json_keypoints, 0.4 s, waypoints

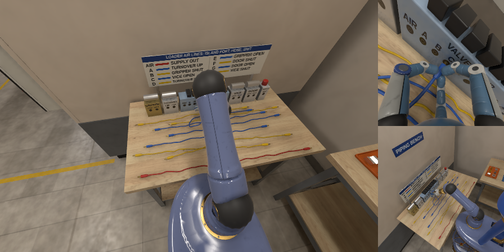R 661 -80 62, 80 22 -56, 29 -96 3, 9, tips 0 -14 132, 9 5 131, -12 7 133. Base. Head -12 52. Camera 13 135 711, 60 -13 -79, -21 -98 0
{"arm": {"points": [565.8, -106.6, 128.9, 657.2, -65.7, 61.1, 665.6, -93.8, 61.9], "thumb": [0.0, -14.0, 132.2], "index": [8.8, 4.7, 131.0], "middle": [-12.2, 7.1, 132.6]}, "base": [0.0, 0.0, 0.000], "head": [-0.209, 0.907]}

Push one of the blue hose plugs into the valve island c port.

{"arm": {"points": [552.2, -96.5, 102.8, 663.0, -72.2, 62.4, 666.2, -91.8, 64.3], "thumb": [-1.0, -4.1, 124.8], "index": [7.1, 4.7, 131.9], "middle": [0.9, -5.8, 118.2]}, "base": [0.1, 0.0, 0.000]}
